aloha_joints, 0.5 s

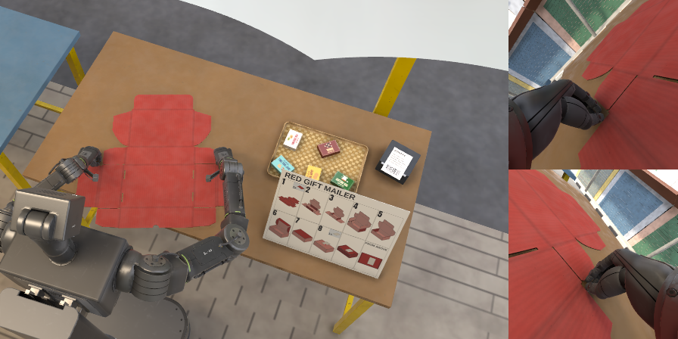R joints 46 33 -57 61 70 -32 -21, 650 -203 813, 15 10 -98, 83 53 18, 0, tips 12 35 103, 18 46 105, 4 47 105, -10 47 102, -24 49 92. L joints 6 35 -26 105 5 -55 42, 514 228 814, 17 1 -98, -98 -5 -17, 2, tips 16 -32 104, 18 -47 106, 3 -47 105, -10 -47 102, -23 -49 92. Torso joints 771. Base. Camera -201 -517 2533, 45 9 -89, 28 -96 4
[0.106, 0.607, -0.462, 1.840, 0.081, -0.964, 0.725, 0.02, 0.016, -0.032, 0.104, 0.018, -0.047, 0.106, 0.003, -0.047, 0.105, -0.010, -0.047, 0.102, -0.023, -0.049, 0.092, 0.798, 0.568, -0.991, 1.064, 1.230, -0.554, -0.361, 0.00, 0.012, 0.035, 0.103, 0.018, 0.046, 0.105, 0.004, 0.047, 0.105, -0.010, 0.047, 0.102, -0.024, 0.049, 0.092, 0.771, 0.000, 0.000, 0.000]

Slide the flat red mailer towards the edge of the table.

[0.119, 0.595, -0.470, 1.826, 0.075, -0.972, 0.721, 0.10, 0.011, -0.027, 0.106, 0.018, -0.047, 0.106, 0.003, -0.047, 0.105, -0.010, -0.048, 0.102, -0.023, -0.049, 0.092, 0.798, 0.553, -0.987, 1.027, 1.268, -0.551, -0.409, 0.12, 0.014, 0.025, 0.107, 0.017, 0.047, 0.105, 0.004, 0.047, 0.105, -0.010, 0.047, 0.102, -0.024, 0.050, 0.092, 0.771, -0.030, 0.081, -0.058]
